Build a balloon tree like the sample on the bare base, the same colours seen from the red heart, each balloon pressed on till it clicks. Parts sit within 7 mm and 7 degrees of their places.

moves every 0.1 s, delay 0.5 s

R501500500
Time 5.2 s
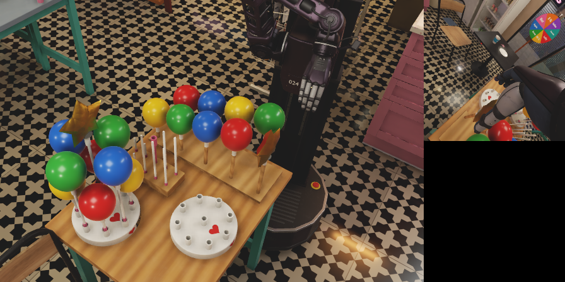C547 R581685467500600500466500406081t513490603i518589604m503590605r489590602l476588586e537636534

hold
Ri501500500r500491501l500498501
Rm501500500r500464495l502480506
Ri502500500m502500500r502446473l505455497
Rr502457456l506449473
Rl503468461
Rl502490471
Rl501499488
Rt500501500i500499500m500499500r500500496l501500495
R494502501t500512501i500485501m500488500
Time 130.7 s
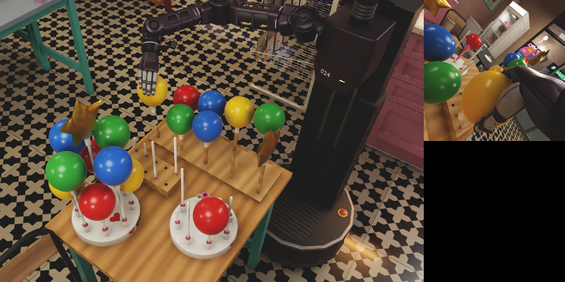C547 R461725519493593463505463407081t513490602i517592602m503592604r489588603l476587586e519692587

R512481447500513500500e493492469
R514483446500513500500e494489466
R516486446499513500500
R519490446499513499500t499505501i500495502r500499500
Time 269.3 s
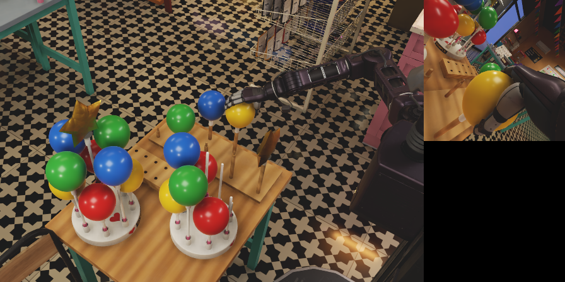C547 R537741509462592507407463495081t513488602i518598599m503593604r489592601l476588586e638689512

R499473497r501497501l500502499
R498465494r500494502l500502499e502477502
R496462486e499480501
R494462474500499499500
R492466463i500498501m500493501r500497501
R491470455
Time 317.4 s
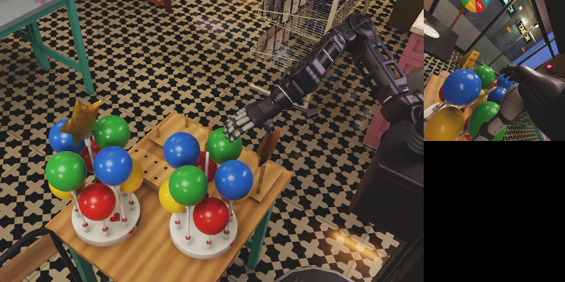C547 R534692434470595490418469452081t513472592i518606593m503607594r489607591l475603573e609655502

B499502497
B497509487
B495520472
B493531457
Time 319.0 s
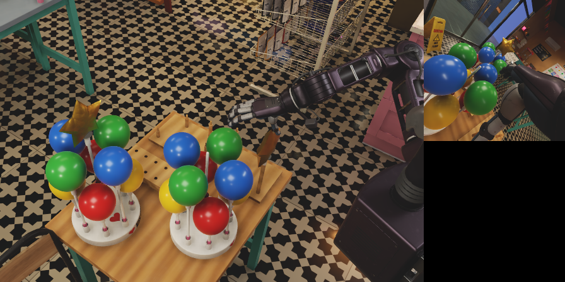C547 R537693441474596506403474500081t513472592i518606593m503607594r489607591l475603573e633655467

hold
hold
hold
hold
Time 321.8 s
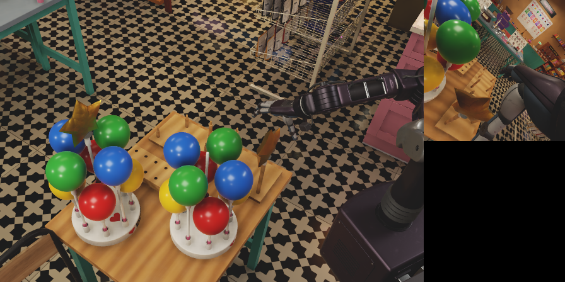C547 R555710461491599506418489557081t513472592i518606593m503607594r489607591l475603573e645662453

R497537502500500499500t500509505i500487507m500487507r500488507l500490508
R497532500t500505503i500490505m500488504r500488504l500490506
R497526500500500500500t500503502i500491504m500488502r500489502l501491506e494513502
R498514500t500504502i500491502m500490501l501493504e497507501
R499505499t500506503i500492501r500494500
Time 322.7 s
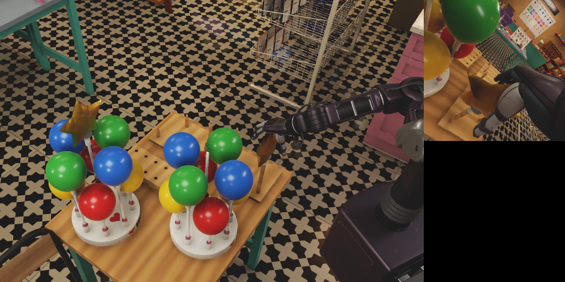C547 R554731462492600506418490557081t512486601i518586605m503584605r489585602l477583588e642673456

Rt500510501i500494500m500496500r500494500l500494502
Rt500505500i500496500m500495500l500496502
Ri500496500m500495500r500494500l500497501
Rt500501499i500496500m500495500r500494500l500494500
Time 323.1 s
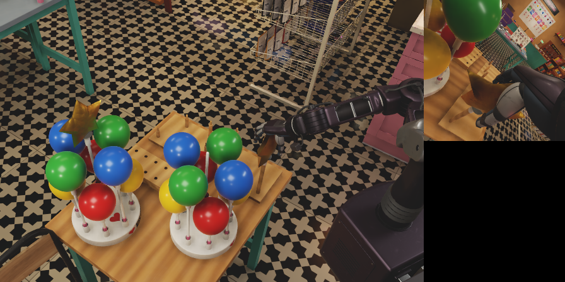C547 R554731462492599506418490557068t512498605i518579606m503578605r489579602l477580590e642674456

Rt500503500m500495500r500494500l500495500
Rt500504500i500496500m500495500r500495500
Rt500505500i500496500m500495500r500495500l500496500
Rt500504500i500495500m500495500r500495500l500495500
Rt500504500i500495500m500495500r500495500l500495500
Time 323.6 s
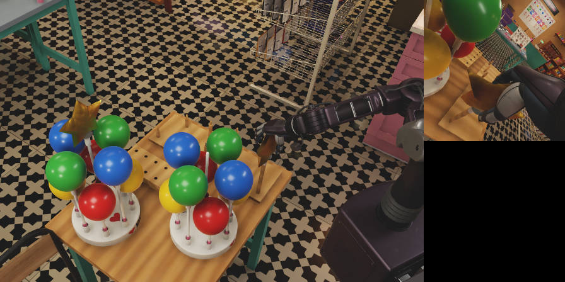C547 R554731462492599506418490557057t513504605i518574606m503573605r489573602l477576592e642674456

Rt500505500i500495500m500495500r500496500l500496500
Ri500494500m500495500r500496500l500495500
Rt500499500i500494500m500501500r500498500l500495500
Rt500503500i500499500m500499500r500501500l500496500
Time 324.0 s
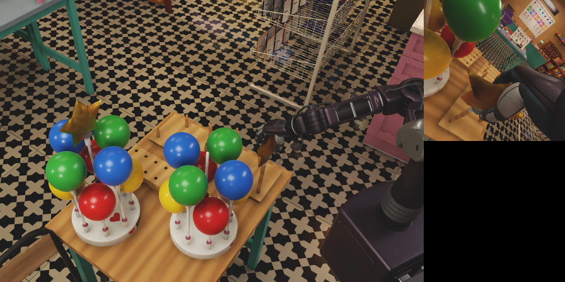C547 R554731462492599506418490557048t513508605i518569606m503567605r489566602l477570592e642674456

Rt500510499i500497499m500498499r501500500
Rt501517498i500495499m500496499r500499500
Rt501517497i500492498m500496499
Rt501516497i500490498m500494499l500498500
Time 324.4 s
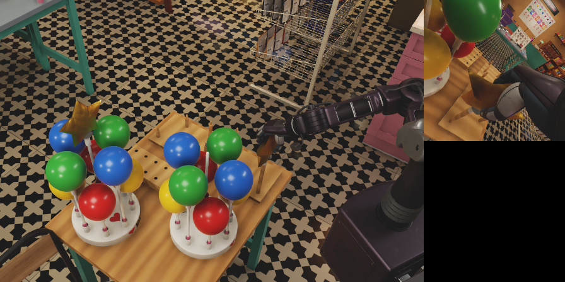C547 R554731462492599506418490557040t513511605i518563606m503563605r489561602l477563592e642674456

Rm501493499r500498500
Rr500497500l500498500
hold
hold
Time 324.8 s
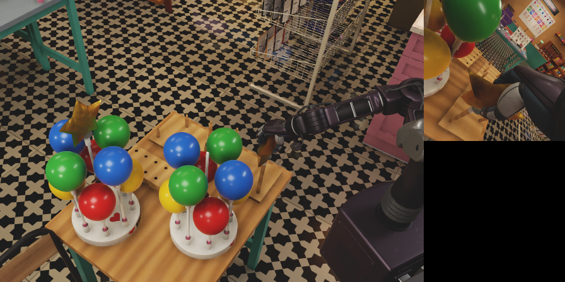C547 R554731462492599506418490557038t513512605i518562605m503563605r490561602l477559592e642674456

R500489499
R500478499t500514497r501497499
R499469498
R498466495
R496462489e499476496
R494461482e495474495
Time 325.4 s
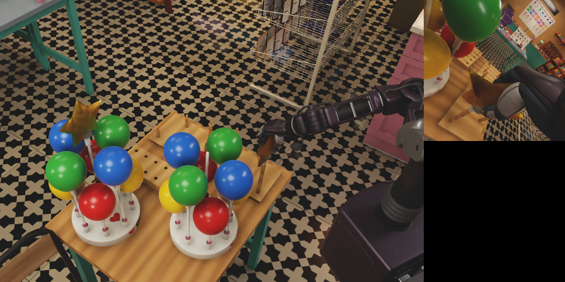C547 R554731462492599506418490557034t513514604i518561605m504561605r489560602l477557592e642674456

R490458475e489471494
R487457470e484470492
R483457469e480469491
R480458469499499499500e477470489
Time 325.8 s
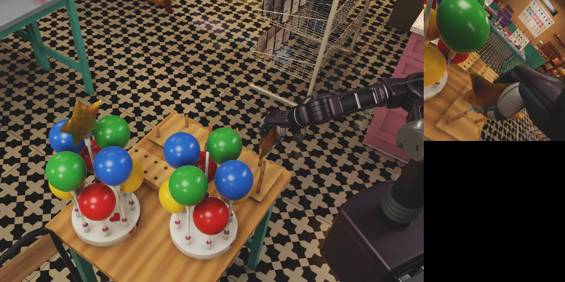C547 R554720462492599506418490557033t513515604i518560605m504560605r490559602l477557592e643668455

R476460469
R472462468500498499500
R468467469500498500500
R464470470499498500500
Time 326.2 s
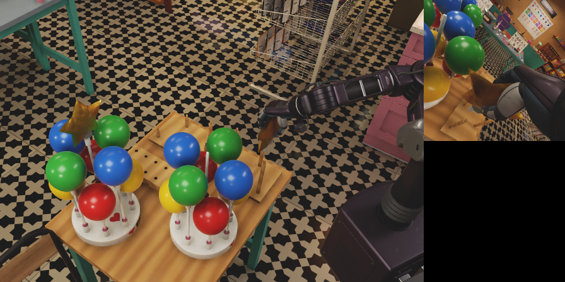C547 R550703453491599506418490557033t513515604i518560605m504560605r490559602l477557592e639656453

R459476473
R455482475500499499500e455487479
R453490480500499500500e456492479
R456497485500499500500e460499481
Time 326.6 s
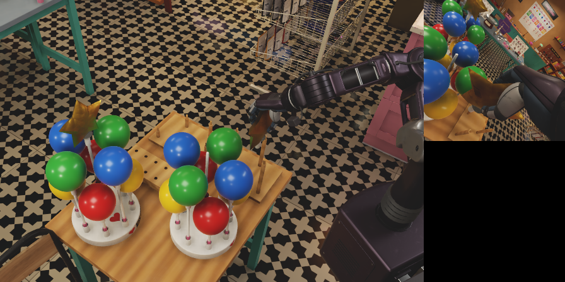C547 R540686441493600505417491556033t513515604i518560605m504560605r490559602l477557592e627644448

R465504491
R475507496
R486506499
hold
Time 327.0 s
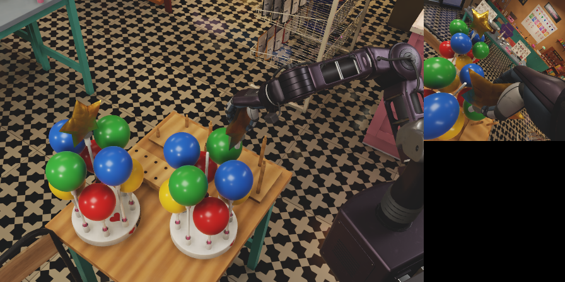C547 R524676430493600504416492554033t513515604i518560605m504560605r490559602l477557592e610638441

hold
R501499499
Ri499493499r500499500
hold
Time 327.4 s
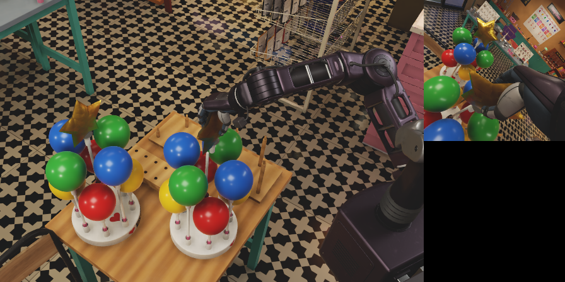C547 R508677427494600504416493553033t513515604i518560605m504560605r490559602l477557592e595639435

hold
hold
R501500499
hold
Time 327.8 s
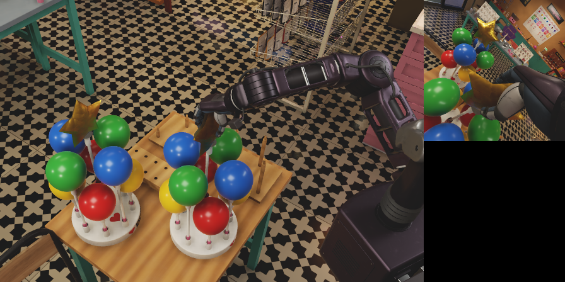C547 R507677427493600504416493553036t514512604i518561605m504560605r490559602l477557592e594639435

Rt498517498m500495498l501499500
hold
R499500499501499501500
R498500500501498502500
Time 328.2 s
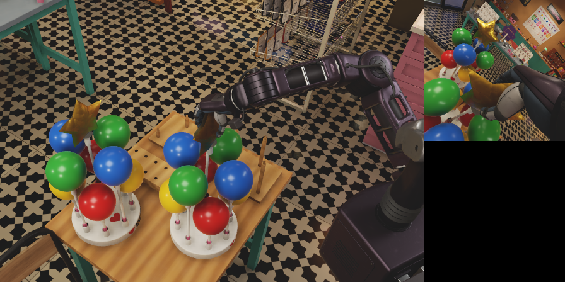C547 R507677427493600504416492553037t514512604i517562606m504561606r490560602l477557592e594639435

R498500501501498502500
R499500500501499502500
R499501500
R499503501
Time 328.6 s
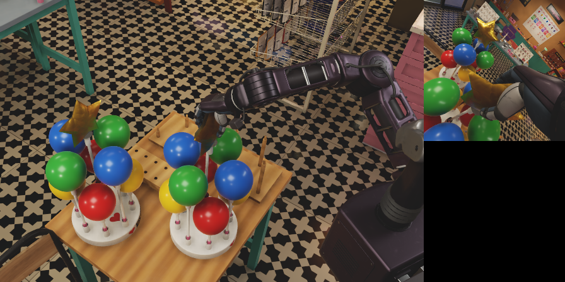C547 R507677427493600504416492553038t513511605i517561606m503561605r490560602l477557592e594639435

R499505502
R499506502
R499506501
R500505499
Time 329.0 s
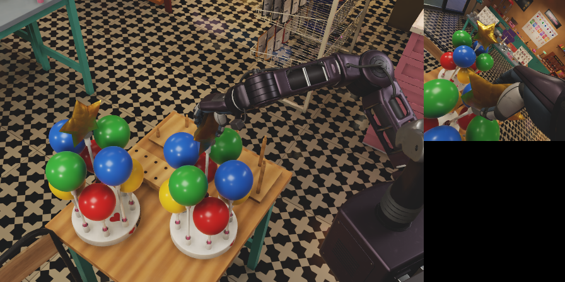C547 R506677428490599505415489551038t513511605i517561606m503561605r490560602l477557592e595640436

R500504498
hold
hold
hold
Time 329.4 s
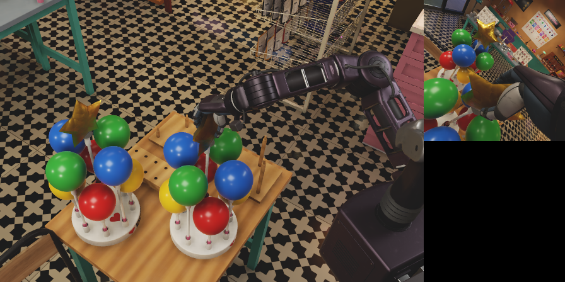C547 R506680429490599505415489551038t513511605i517561606m503561605r490560602l477557592e595641437

R500506498
R501512497
R501513498
R500511499
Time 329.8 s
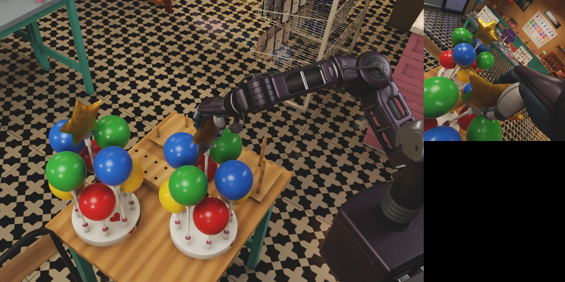C547 R506681429490599505415489551038t513511605i517561606m503561605r490560602l477557592e595642437

R500512499
R499514499
R498512500
R498513501e499501500
R498513501t501518497i500492498l500499500e499501500
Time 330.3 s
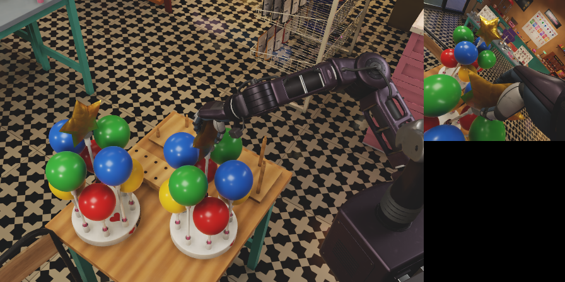C547 R506684428490599505415489551038t513511605i517561606m503561605r490560602l477557592e595643438

hold
hold
hold
R498513501
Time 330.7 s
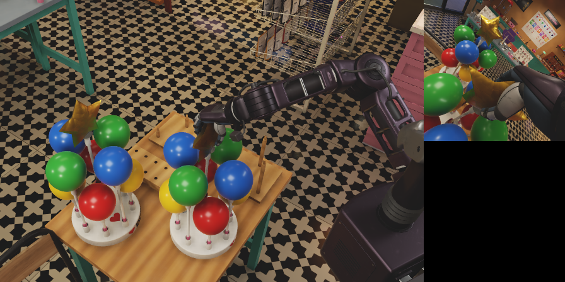C547 R507686428490599506415488551037t513512605i517561605m503561605r490559602l477557592e594644438

R498514501
hold
hold
hold
R497508502499500499500
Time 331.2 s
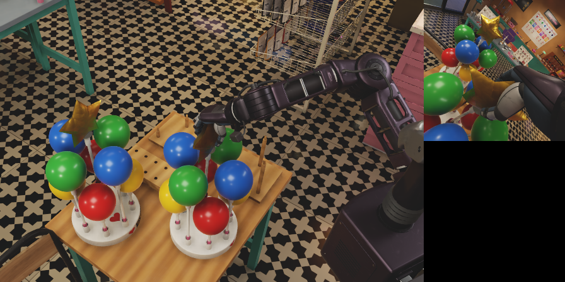C547 R507686428490599506415488551036t513512605i518560605m503561605r490559602l477557592e594643438

R497502503
R497497503499500499500
R498492501
R499489499
R500490498t500515498i500493499
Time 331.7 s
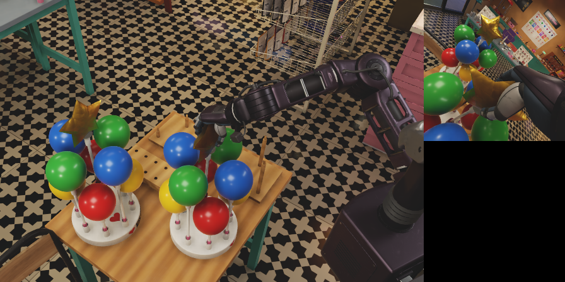C547 R507686427490599505415488551036t513512605i518560605m503561605r490559602l477557592e595643438

R500494498t500513498i500494499m500497499
hold
hold
hold
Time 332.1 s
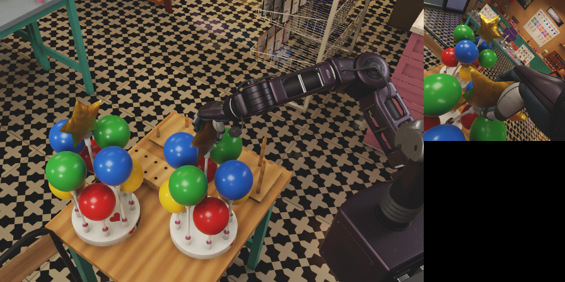C547 R506685429491600504415490552037t513512605i518561605m503561605r490559602l477557592e595643438

R500504499500499501500
R501508499500498501500
R501509500500498500500
R500507500
hold
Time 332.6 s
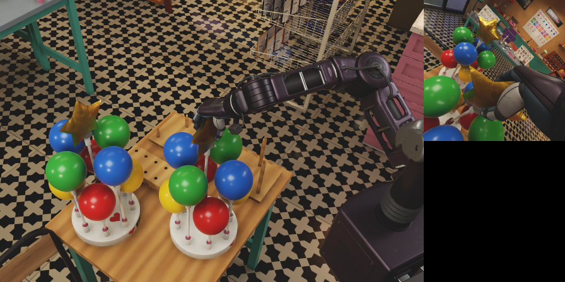C547 R506682428491599504415490552037t513511605i518561605m503561605r490559602l477557592e595642437

hold
hold
Rt500507500i500497500m500498500
Rt500499500i500499500m500499500r500499500l500500499
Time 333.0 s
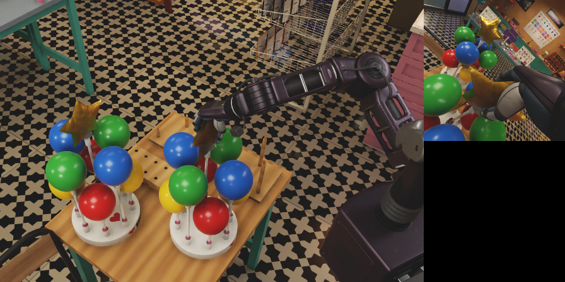C547 R506684428490599504414490550037t513511605i518561605m503561605r490559602l477557592e595644439

Rt500498500i500502500m500502500r500502500l500502500
Rt500496500i500504500m500505500r500505500l500505500
Rt500491500i500513500m500512500r500515500l500515500
Rt500488499i500516499m500515500r500517500l499519499
Rt500493500i500512500r500514500l500515499
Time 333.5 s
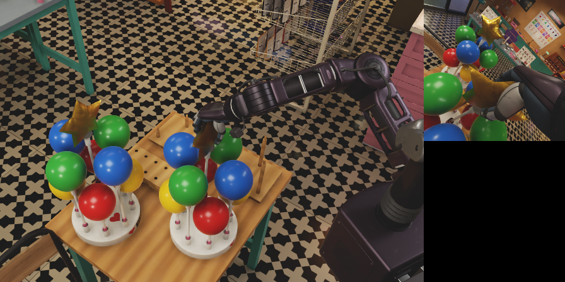C547 R506686429491599504414490550038t513511605i518561606m503561605r490559602l477557592e595644439

Rt500498500
Ri500501500l501503499
Rt500502500l500502499
hold
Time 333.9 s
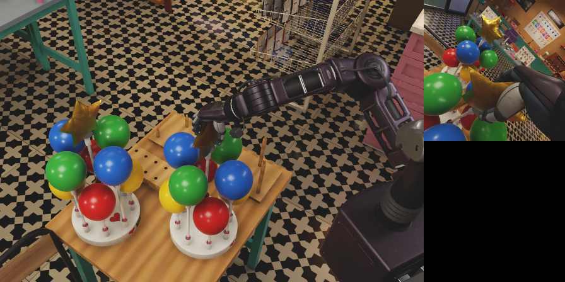C547 R506686429490599504414490550053t513504605i518570606m503569605r490568602l477567592e595644439

hold
hold
R501491498
R502482498
R503472498
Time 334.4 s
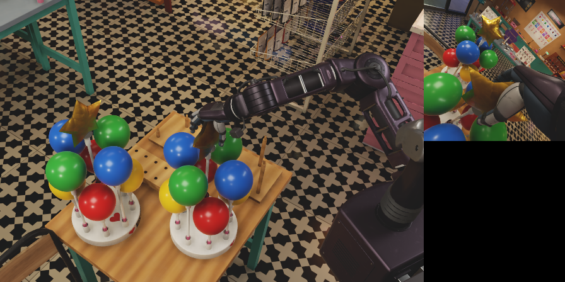C547 R506686429490599504414490550066t513500605i518578605m503578605r490578602l477579590e595644439

R503468498e505485492
R503464497
R504462497
R508460494e509477486
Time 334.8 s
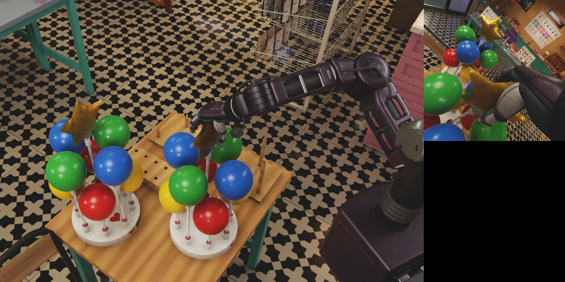C547 R506685429490599504414490550065t513501605i518578605m503578605r490578602l477577591e595644439

R513461491e514473484
R519470486e519474485
R522483483e521480489
R519499484e517488496
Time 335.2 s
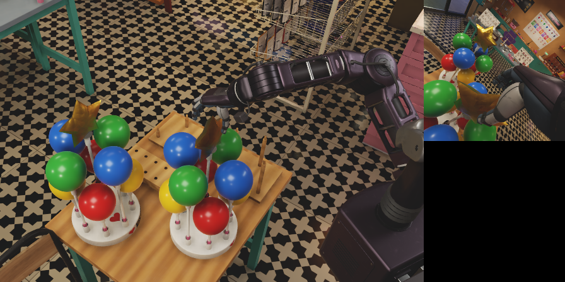C547 R508672428490599504414490550065t513501605i518578605m503578605r490578602l477577591e597638436

R513509488e511495501
R506510493
hold
hold
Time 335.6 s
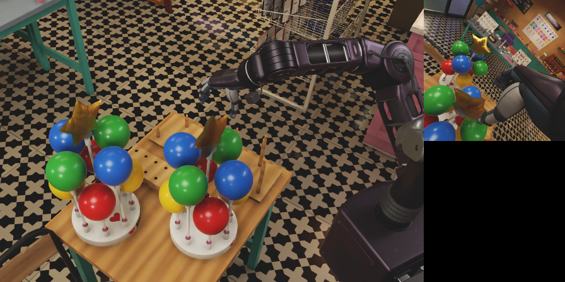C547 R511658425490599504414490550065t513501605i518578605m503578605r490578602l477577591e602628430

hold
hold
R510498490
R521496482
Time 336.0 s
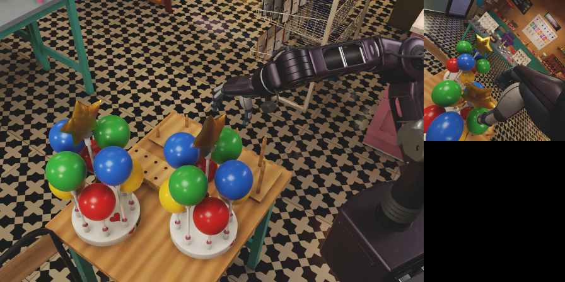C547 R518658420490599504414489550065t513501605i518578605m503578605r490578602l477577591e607625429

R530495475
R531495474
R525496478e519490493
R517497484
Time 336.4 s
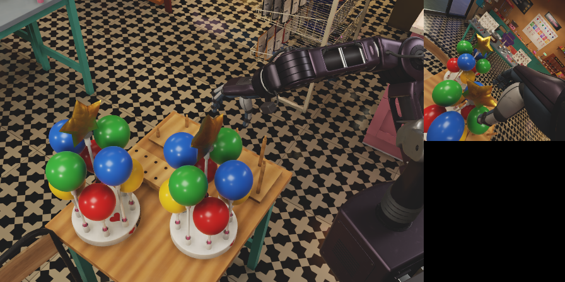C547 R519658419490599504414490550065t513501605i518578605m503578605r490578602l477577591e607625429

R508498491
hold
hold
R499500500
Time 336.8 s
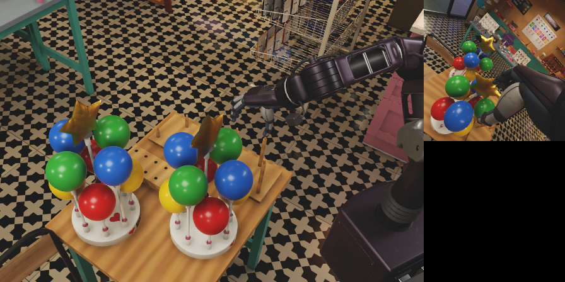C547 R529657410490599504414489550065t513501605i518578605m503578605r490578602l477577591e615621427

hold
hold
hold
hold
